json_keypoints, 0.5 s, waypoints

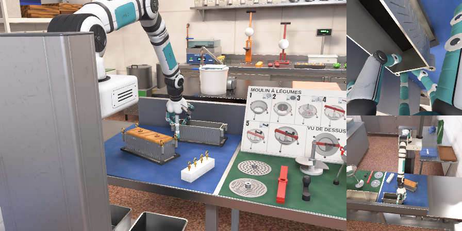R 771 15 77, 38 8 -92, -3 100 8, 31, tips 0 -24 147, 112 -36 130, 14 19 147, -14 19 147, -112 -36 130. Base. Camera -588 -529 552, 88 37 -29, 38 -92 -2
{"arm": {"points": [725.1, 4.6, 187.9, 771.7, -10.7, 75.5, 770.2, 39.7, 79.4], "thumb": [0.0, -23.5, 146.8], "index": [112.4, -36.3, 129.6], "middle": [13.7, 18.7, 147.2], "ring": [-13.6, 18.7, 147.1], "little": [-111.9, -36.3, 129.7]}, "base": [0.0, 0.0, 0.000]}

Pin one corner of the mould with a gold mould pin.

{"arm": {"points": [691.8, -19.3, 238.7, 742.1, -42.1, 129.2, 742.2, 8.4, 130.4], "index": [112.3, -36.2, 129.6], "middle": [13.5, 18.6, 147.2], "ring": [-13.4, 18.6, 147.1], "little": [-112.3, -36.5, 129.3]}}
